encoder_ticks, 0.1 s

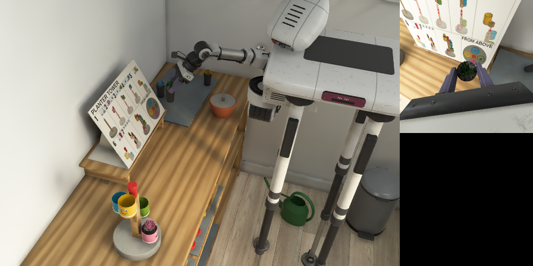R joints 93 86 -71 130 -85 67 6, 669 -105 1059, 55 34 -76, 53 -85 1, 43. Torso joints 651. Base. Camera 129 1384 2164, 19 -73 -66, -96 -29 4
3108,3028,1240,3526,1083,2809,2112,43,651,0,0,2048

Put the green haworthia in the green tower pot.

3051,3032,1252,3553,1122,2810,2091,38,652,0,0,2048
